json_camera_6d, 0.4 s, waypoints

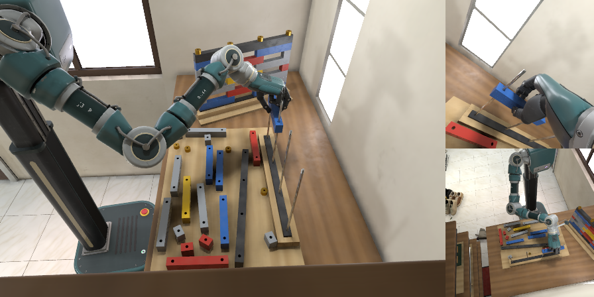R 162 -127 886, 26 72 64, 97 -20 -16, 18, tips 15 29 124, 24 62 125, 6 62 125, -10 43 56, -22 42 51. Base. Camera 743, -2 -72 -70
{"arm": {"position": [0.162, -0.127, 0.886], "rotation": [-0.013, -0.663, 0.749, 0.966, -0.203, -0.163], "gripper": 0.018, "thumb": [0.015, 0.029, 0.124], "index": [0.024, 0.062, 0.125], "middle": [0.006, 0.062, 0.125], "ring": [-0.010, 0.043, 0.056], "little": [-0.022, 0.042, 0.051]}, "base": [0.000, 0.000, 0.000]}

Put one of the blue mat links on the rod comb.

{"arm": {"position": [0.163, -0.061, 0.951], "rotation": [-0.014, -0.663, 0.748, 0.965, -0.204, -0.163], "gripper": 0.003, "thumb": [0.017, 0.046, 0.119], "index": [0.023, 0.055, 0.123], "middle": [0.006, 0.054, 0.122], "ring": [-0.011, 0.043, 0.056], "little": [-0.022, 0.042, 0.051]}, "base": [0.000, 0.000, 0.000]}
